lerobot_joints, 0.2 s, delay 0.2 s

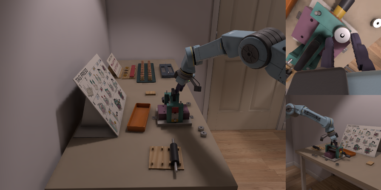R joints 2 63 -13 51 12 57 -50, 815 -59 125, 36 11 -93, 25 -97 -1, 29. Torso joints 580. Base. Camera 127 605 529, 76 -51 -41, -57 -82 -3
{"j1.pos": 1.6, "j2.pos": 63.0, "j3.pos": -13.3, "j4.pos": 50.7, "j5.pos": 11.5, "j6.pos": 57.1, "j7.pos": -49.8, "grip.pos": 40, "t1.pos": 580.3, "forward.pos": 0.0, "left.pos": 0.0, "turn_left.pos": 0.0}

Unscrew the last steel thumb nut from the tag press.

{"j1.pos": 2.4, "j2.pos": 69.3, "j3.pos": -14.5, "j4.pos": 36.8, "j5.pos": 8.3, "j6.pos": 65.7, "j7.pos": -49.0, "grip.pos": 39, "t1.pos": 580.4, "forward.pos": 0.0, "left.pos": 0.0, "turn_left.pos": 0.0}
